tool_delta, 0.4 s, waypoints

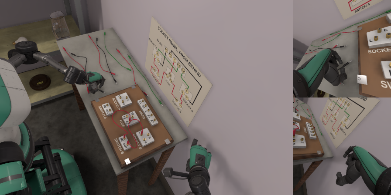R 253 784 280, 9 95 30, 28 -31 91, 37, tips 15 11 113, 15 82 113, 6 43 74, -10 40 66, -22 39 60. L -163 880 650, 8 100 -3, -53 1 -85, 5, tips 18 -32 106, 18 -62 108, 6 -43 74, -10 -40 66, -21 -39 60. Base. Camera 900, 8 82 57, 99 -10 0

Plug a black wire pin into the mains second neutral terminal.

R496499501500500499500t500500500i500500500m500500500r500500500l500500500 L501489527501499492501t500500500i499500500m500500500r500500500l500500500 B500500500
